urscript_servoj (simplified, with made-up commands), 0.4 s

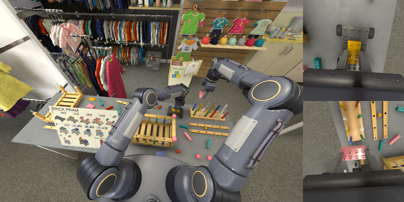R joints 7 39 5 67 -24 74 -79, 572 -299 242, 0 0 -100, -99 14 0, 57. L joints -28 84 14 44 -33 68 -51, 552 -146 55, -1 0 -100, 99 -15 -1, 25. Torso joints 541. Base. Camera 49 6 769, 62 6 -78, 10 -100 0
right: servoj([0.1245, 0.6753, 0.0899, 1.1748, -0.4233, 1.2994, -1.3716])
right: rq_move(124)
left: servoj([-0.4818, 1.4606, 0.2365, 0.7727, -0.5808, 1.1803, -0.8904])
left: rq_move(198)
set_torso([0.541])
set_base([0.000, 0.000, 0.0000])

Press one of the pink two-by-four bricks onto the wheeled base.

right: servoj([0.1248, 0.6801, 0.0899, 1.1673, -0.4230, 1.3029, -1.3734])
right: rq_move(151)
left: servoj([-0.4764, 1.4915, 0.2312, 0.7586, -0.5839, 1.1619, -0.8935])
left: rq_move(225)
